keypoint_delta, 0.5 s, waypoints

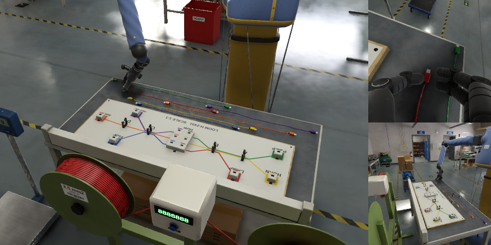R -377 1143 1716, -53 82 22, 16 -16 97, 22, tips 0 -22 157, 15 22 159, -15 22 159. Base. Camera 1184, 0 64 76, 100 0 0

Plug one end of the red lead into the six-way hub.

R500511495501500505500501496t500500501i500499501m500499501 B500500500
